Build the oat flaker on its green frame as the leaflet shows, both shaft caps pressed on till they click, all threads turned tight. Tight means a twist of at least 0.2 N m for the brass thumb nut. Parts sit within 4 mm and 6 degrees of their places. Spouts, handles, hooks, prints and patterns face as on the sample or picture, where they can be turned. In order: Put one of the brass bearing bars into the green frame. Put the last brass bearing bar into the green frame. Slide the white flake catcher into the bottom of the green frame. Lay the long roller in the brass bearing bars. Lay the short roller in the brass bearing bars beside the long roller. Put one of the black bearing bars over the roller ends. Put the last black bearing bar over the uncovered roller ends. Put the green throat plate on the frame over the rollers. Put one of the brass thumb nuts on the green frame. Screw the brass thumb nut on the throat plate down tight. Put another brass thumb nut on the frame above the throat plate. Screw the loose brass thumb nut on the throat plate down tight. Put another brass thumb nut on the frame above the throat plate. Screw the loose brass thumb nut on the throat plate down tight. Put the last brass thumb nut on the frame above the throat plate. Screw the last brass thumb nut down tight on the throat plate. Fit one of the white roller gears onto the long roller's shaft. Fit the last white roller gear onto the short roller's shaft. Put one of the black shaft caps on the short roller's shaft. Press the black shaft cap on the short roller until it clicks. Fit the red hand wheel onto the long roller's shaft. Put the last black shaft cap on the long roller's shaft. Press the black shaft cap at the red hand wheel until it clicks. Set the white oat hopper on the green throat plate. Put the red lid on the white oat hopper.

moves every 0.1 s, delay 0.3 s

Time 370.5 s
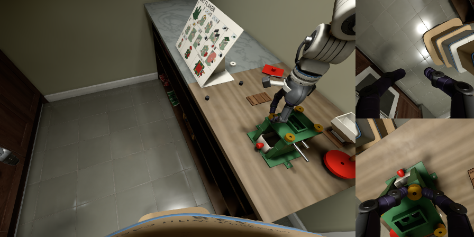C553 R574598329500600500524500597020t500481646i500518646e611513295 L405575287500600500595500469030t500524646i500477646e367494249

R501499499500457500500
R500499499501446500500e497495500
R500499498501441500500t500499500i500502500
R500498498500441500500t500499500
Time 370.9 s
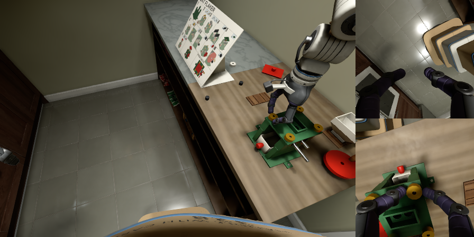C553 R574598329500600500494500600025t500478646i500520646e611512294 L405575287500600500595500469030t500524646i500477646e367494249

R500498498500441500500e496494501
R500499499500441500500t500499500
R499499499500440500500
R500499499500440500500
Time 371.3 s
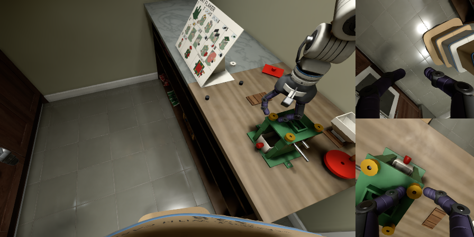C553 R574598329500600500422500562028t500477646i500522646e610510294 L405574287500600500595500469030t500524646i500477646e367494249

R500498498500440500500i500501501e497494500
R500499498500441500500
R500499499500441500500
R500499499500439500500
